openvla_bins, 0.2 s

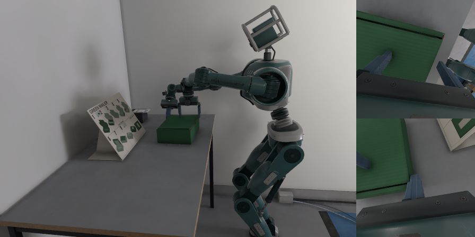R -68 -9 1791, -12 91 -39, -97 -3 23, 0. L 72 -16 1694, 7 95 30, 97 1 -26, 109. Base. Camera 600, -5 -95 -30

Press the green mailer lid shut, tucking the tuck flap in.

128 128 128 128 128 128 8 129 134 130 127 131 124 251 128 128 128
